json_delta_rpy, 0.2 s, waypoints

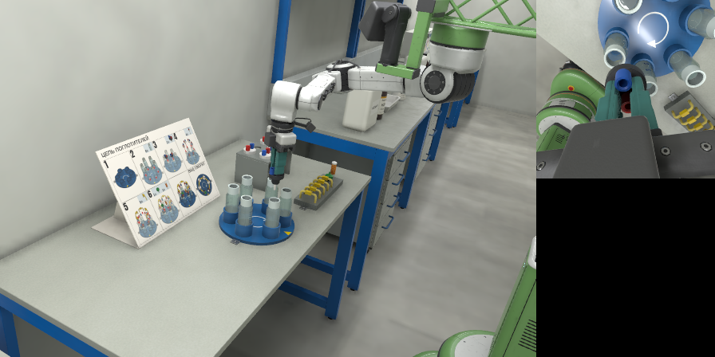R 694 249 1032, 1 0 -100, 87 -50 1, 15. Base. Camera 80 1342 1583, 46 -78 -42, -83 -54 10

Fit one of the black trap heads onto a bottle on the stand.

{"arm": {"position": {"x": -11.2, "y": 13.6, "z": -12.4}, "rotation": {"roll": 0.0, "pitch": 0.0, "yaw": 4.5}, "grip": 0.10}}
